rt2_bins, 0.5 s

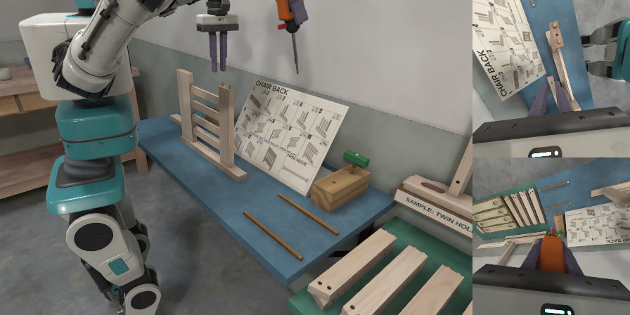R 463 -337 519, 41 -13 -90, 13 99 -8, 42. L 441 79 333, 0 0 -100, -100 -10 0, 20. Base. Camera 101 -909 563, 33 81 -49, 93 -38 1

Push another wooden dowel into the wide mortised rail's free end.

0 128 128 128 128 128 128 192 147 213 84 128 128 128 215 128 128 128
